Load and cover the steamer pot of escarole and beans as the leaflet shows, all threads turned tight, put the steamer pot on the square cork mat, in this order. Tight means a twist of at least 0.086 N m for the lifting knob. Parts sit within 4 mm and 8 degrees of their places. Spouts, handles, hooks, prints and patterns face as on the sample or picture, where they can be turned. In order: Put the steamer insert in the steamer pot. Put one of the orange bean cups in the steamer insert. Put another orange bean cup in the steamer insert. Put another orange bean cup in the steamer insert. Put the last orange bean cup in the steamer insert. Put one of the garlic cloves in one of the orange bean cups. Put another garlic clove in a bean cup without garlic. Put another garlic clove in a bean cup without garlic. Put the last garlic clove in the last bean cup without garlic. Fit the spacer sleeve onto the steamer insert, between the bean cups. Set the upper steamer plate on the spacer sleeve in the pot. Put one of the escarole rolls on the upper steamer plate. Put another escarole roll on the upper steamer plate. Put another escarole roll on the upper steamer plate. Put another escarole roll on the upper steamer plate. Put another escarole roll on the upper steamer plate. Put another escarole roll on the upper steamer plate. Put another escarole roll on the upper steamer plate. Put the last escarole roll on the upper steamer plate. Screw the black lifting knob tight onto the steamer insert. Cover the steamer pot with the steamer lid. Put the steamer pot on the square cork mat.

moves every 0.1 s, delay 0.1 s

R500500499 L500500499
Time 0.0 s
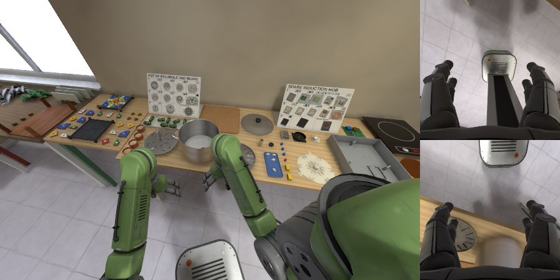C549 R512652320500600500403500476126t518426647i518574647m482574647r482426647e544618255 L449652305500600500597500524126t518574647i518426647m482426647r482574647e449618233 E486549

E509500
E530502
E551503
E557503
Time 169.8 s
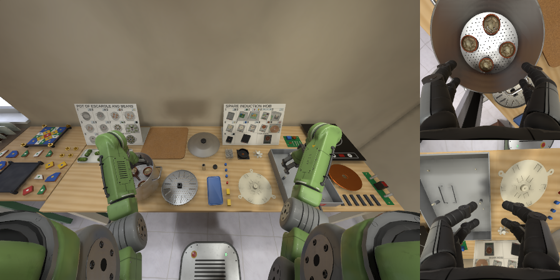C550 R603658336500600500400500500043t518470646i518530646m482530646r482470646e566616272 L408663336489599507565501576109t518562647i518436647m482437647r482564647e443618262 E500549

L550502511498512499500t500495500i500511500m500511500r500490500
L551502511498513498500t500496500i500511500m500511500r500490500
L552502512498513498500t500495500i500511500m500511500r500490500
L551503512498513498500t500494500i500511500m500511500r500490500
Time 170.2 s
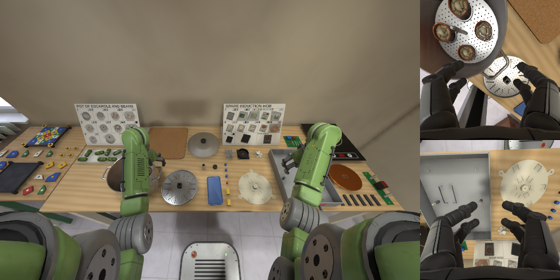C550 R603659336500600500400500500043t518470646i518530646m482530646r482470646e566616272 L430664342492599506578503563091t518555647i518449647m482449647r482553647e447617264 E500549

L551504511498513498500t500492500i500511500m500511500r500489500
L551506511498513498500t500492500i500511500m500511500r500489500
L550509511498512497500t500492500i500512500m500512500r500489500
L549512511498512497500t500492500i500512500m500512500r500488500
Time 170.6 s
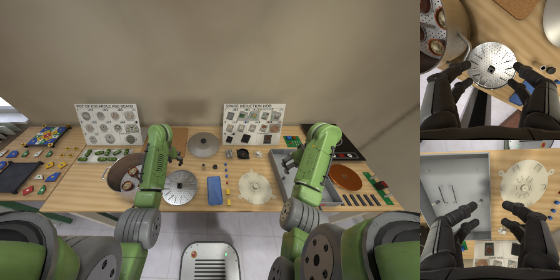C550 R603658336500600500400500500043t518470646i518530646m482530646r482470646e566616271 L453666347494600503589504546069t518546647i518461647m482462647r482541647e452617270 E500549

L549515511499512497500t500492500i500512500m500512500r500488500
L549516511499512498500t500490500i500506500m500506500r500489500
L548517510499512498500t500488500i500505500m500505500r500494500
L544516510499512497500t500488500r500496500
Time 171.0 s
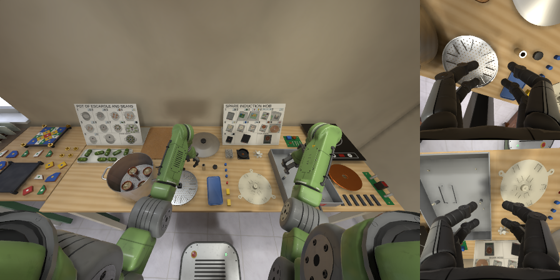C550 R603658336500600500400500500043t518470646i518530646m482530646r482470646e566616271 L475673352497600501596503529047t518536647i518473647m482473647r482528647e459618278 E500549

L539514509500510497500t500498499i500506498m500506498r500494498
L528509507500507498500t500495498i500510497m500510497r500489497
L516506504500504498500t500498500i500501500m500501500r500499500
L506502501501502498500t500494499i500503499m500503499r500497499
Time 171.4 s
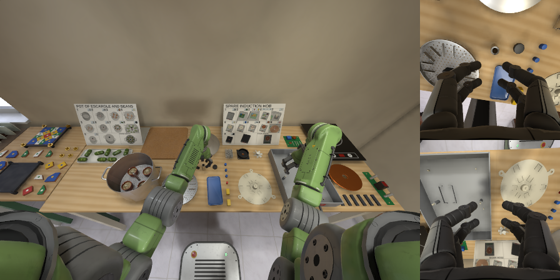C550 R603659336500600500400500500043t518470646i518530646m482530646r482470646e565616271 L490679355499600499599501516032t518528646i518480645m482480645r482520645e464618283 E500549

L501500499501501499500t500498501i500494502m500494502r500506502
Li500496501r500504501
hold
Lm500498500r500502500
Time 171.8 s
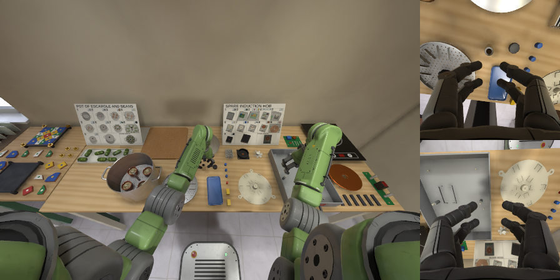C550 R603658336500600500400500500043t518470646i518530646m482530646r482470646e565616271 L491679356500600500599500515032t518525647i518476647m482476647r482524647e465619283 E500549

hold
L498500499
L497500499
hold
L499499499
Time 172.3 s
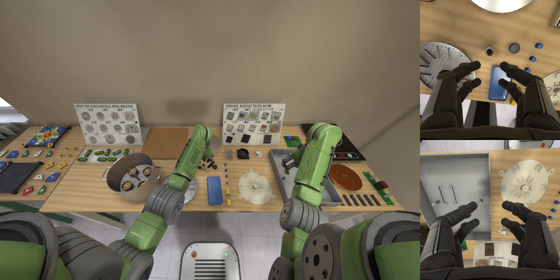C550 R603659336500600500400500500043t518470646i518530646m482530646r482470646e565616271 L491679356500600500599500515033t518525647i518475647m482475647r482525647e464619283 E500549

hold
hold
L499505501
L498512502
L497520504
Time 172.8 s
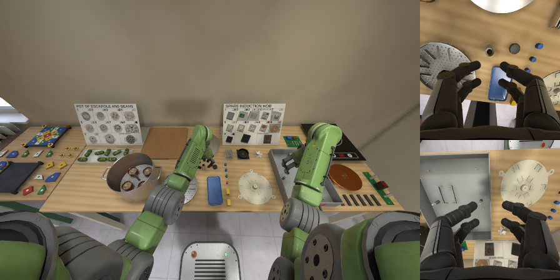C550 R603659336500600500400500500043t518470646i518530646m482530646r482470646e565616271 L491682357500600500599500515033t518525647i518475647m482475647r482525647e465620284 E500549

L498526506
L498524504
L498518502
L499514500
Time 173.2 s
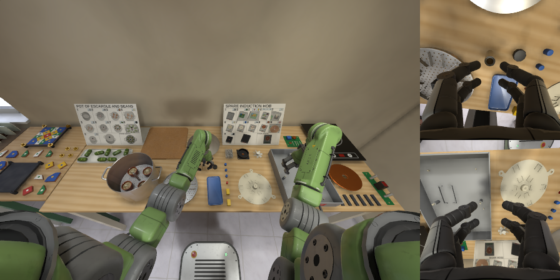C550 R603659336500600500400500500043t518470646i518530646m482530646r482470646e565616271 L490692359500600499599500515033t518525647i518475647m482475647r482525647e465622286 E500549

R499499498 L499512499
L499506498
hold
hold
